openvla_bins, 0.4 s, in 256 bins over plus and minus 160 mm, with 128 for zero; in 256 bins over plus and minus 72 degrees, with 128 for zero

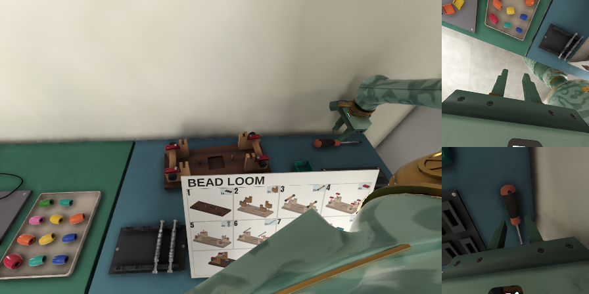R 452 -53 744, -2 54 84, -9 -84 53, 38. L -422 171 246, 3 68 73, 98 -15 10, 32. Base. Head -31 50. Camera 609, 0 -64 -77

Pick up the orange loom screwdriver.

140 132 139 128 128 128 88 128 128 128 128 128 128 73 128 128 128 128 128
